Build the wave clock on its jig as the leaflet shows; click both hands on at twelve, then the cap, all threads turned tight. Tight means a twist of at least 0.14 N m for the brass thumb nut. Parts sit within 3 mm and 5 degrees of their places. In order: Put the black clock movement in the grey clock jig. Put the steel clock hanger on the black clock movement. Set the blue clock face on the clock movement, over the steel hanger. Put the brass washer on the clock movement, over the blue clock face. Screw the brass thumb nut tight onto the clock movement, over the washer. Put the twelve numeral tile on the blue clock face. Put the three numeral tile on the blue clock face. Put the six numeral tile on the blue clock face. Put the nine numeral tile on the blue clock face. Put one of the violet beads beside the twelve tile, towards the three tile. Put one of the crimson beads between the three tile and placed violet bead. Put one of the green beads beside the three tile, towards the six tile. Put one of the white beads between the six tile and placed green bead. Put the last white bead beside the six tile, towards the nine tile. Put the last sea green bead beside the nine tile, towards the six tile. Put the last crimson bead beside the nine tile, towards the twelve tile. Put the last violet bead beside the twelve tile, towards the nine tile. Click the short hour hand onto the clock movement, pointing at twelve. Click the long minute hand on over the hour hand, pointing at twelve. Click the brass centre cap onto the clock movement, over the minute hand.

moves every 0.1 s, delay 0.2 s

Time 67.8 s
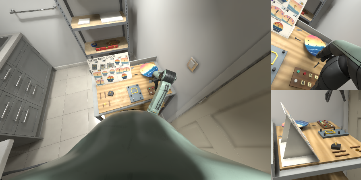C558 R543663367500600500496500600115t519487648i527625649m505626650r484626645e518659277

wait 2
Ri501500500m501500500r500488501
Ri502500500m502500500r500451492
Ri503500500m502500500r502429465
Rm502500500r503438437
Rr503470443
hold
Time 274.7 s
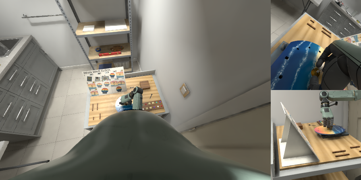C558 R476730346500600500400500496015t522532629i523580630m508553589r487549580e502664267

Ri500495500
hold
Rt500502500i501495500
Ri501495501
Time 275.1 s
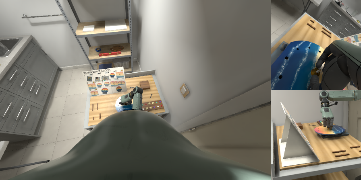C558 R476730346500600500400500496010t522535629i523577630m508553589r487549580e501664267

Rt500497500
Rt500499499i500499499
Rt501507496i501493495m500500497r500500498
Rt501515493i502487492m500499496r500500496
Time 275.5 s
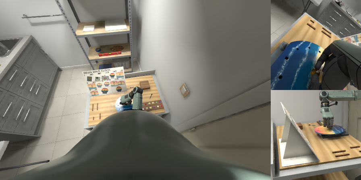C558 R476730346500600500400500496007t522536629i524573631m508553589r487549580e501664267

Rt502517493i503485492
Rm500500496r500500496
Rt502517492i503483491m500500496r500500497
Rt502518492m500500496r500500497
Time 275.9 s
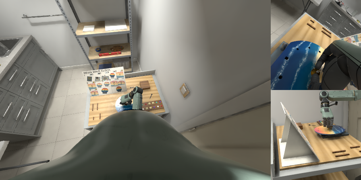C558 R476730346500600500400500496005t522537628i524572630m508552586r487549576e501664267

R500501500500501500500m500500496r500501497
R501501500500511500500t502516493i503484492m500500496r500501497
R501501500500523500500t502518492i503483491m500500496r500501497
R501501500500529500500t503518491m500500497r500501497
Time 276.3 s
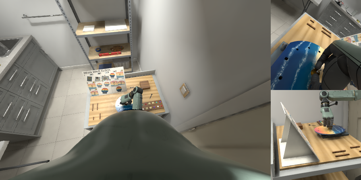C558 R476730346500600500400500497005t522538628i524572630m508552581r487549572e501664267

R502501501500531500500t505518491m500501498r500501497
R503501502501532500500m500501498
R503501502501532500500
R503501502501532500500
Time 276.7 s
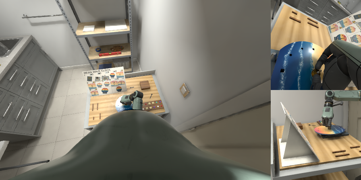C558 R476730346500600499407501536005t518538628i524572630m508553577r487551569e501666255

R504501501501532500500
R504501501501531500500
R504501501501529500500t511517491m500501500r499501500
R505501501501527500500
